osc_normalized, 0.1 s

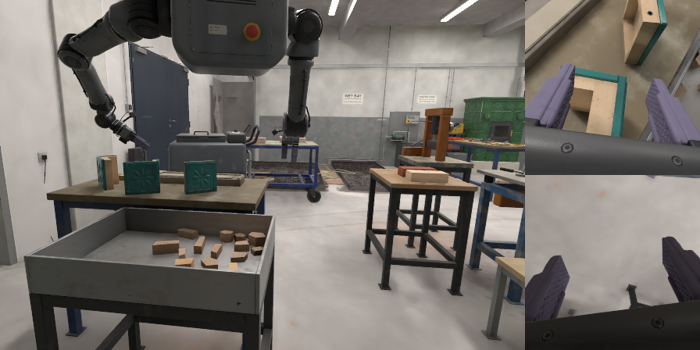R 511 -343 947, 2 3 -100, 97 23 3, 94. L 528 361 1010, 13 -78 -61, -99 -16 0, 72. Base. Camera -963 73 1141, 97 -18 -18, -18 -98 1

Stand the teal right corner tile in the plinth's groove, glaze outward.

[0.000, 0.000, 0.000, 0.000, 0.000, 0.000, -1.00, 0.000, 0.000, -0.031, 0.000, 0.000, 0.000, -0.53, 0.000, 0.000, 0.000]
